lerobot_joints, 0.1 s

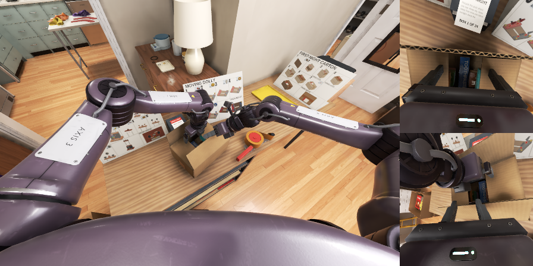R joints 74 51 -90 104 -43 9 -73, 491 -46 230, 11 67 -73, 59 -63 -50, 44. L joints 89 1 -118 64 -68 -1 19, 556 33 134, 15 14 -98, 68 -73 0, 110. Torso joints 799. Base. Head 0 54. Camera 127 -1 751, 58 0 -81, 0 -100 0
{"right_j1.pos": 74.0, "right_j2.pos": 50.9, "right_j3.pos": -89.9, "right_j4.pos": 103.8, "right_j5.pos": -43.0, "right_j6.pos": 9.2, "right_j7.pos": -73.5, "right_grip.pos": 40, "left_j1.pos": 88.7, "left_j2.pos": 0.6, "left_j3.pos": -118.2, "left_j4.pos": 64.4, "left_j5.pos": -67.8, "left_j6.pos": -0.8, "left_j7.pos": 19.0, "left_grip.pos": 100, "t1.pos": 799.5, "forward.pos": 0.0, "left.pos": 0.0, "turn_left.pos": 0.0, "pan.pos": 0.1, "tilt.pos": 54.1}

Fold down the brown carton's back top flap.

{"right_j1.pos": 69.0, "right_j2.pos": 49.9, "right_j3.pos": -90.8, "right_j4.pos": 101.1, "right_j5.pos": -35.9, "right_j6.pos": 6.9, "right_j7.pos": -77.0, "right_grip.pos": 41, "left_j1.pos": 88.6, "left_j2.pos": 0.5, "left_j3.pos": -118.3, "left_j4.pos": 64.2, "left_j5.pos": -67.7, "left_j6.pos": -0.7, "left_j7.pos": 18.9, "left_grip.pos": 100, "t1.pos": 798.9, "forward.pos": 0.0, "left.pos": 0.0, "turn_left.pos": 0.0, "pan.pos": -0.1, "tilt.pos": 54.1}
